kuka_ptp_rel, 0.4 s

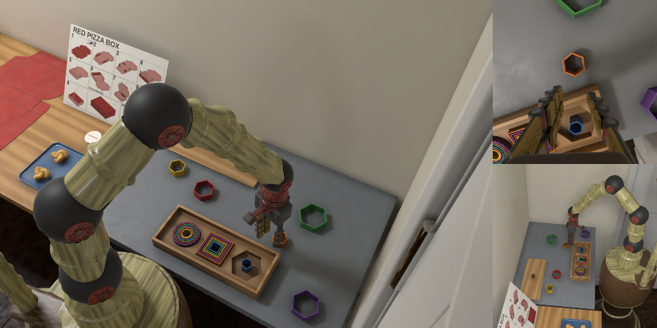R joints 39 5 40 103 0 33 -11, 388 -287 93, -1 1 -100, -46 -89 0, 38. Torso joints 266. Base. Camera -272 -452 1253, 59 21 -78, 34 -94 0

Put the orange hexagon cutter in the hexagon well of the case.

PTP_REL {A1 -0.85, A2 5.86, A3 -0.56, A4 -6.08, A5 -0.30, A6 0.30, A7 -4.43}
GRIP(53.9)
